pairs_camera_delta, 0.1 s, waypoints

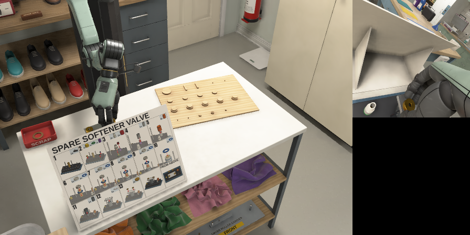R -246 8 1338, 0 75 66, -27 64 -72, 24, tips 20 34 149, 31 77 150, 8 77 150, -14 51 67. Base. Camera 1042, -1 -75 -66

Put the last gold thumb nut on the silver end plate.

position x=-1 y=+0 z=+0 rotation rx=-0.3 ry=-14.9 rz=-14.1 grip=+12 thumb thumb_x=-1 thumb_y=-6 thumb_z=+0 index index_x=+0 index_y=+7 index_z=+0 middle middle_x=+0 middle_y=+6 middle_z=+0 ring ring_x=+0 ring_y=-3 ring_z=+7 | base forward=+0 left=+0 turn_left=+0.0
